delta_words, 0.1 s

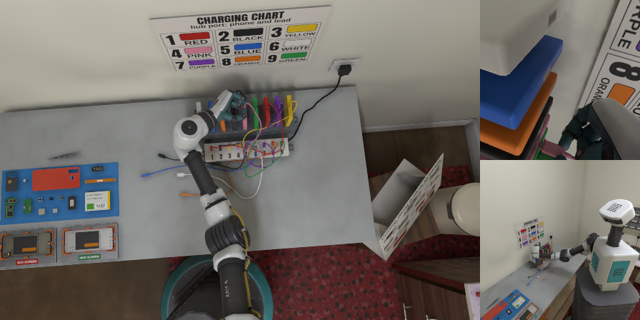R 15 1082 347, 90 43 0, 1 -1 100, 0, tips 17 37 105, 19 58 107, 6 45 63, -10 43 56, -22 42 51. Base. Camera 2091, -1 99 17, 100 1 0

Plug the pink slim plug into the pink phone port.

R left 1 down 6 near 1 tipnear 1 cw 4t503521486i504479486m500500500r500500500l500500500 B500500500
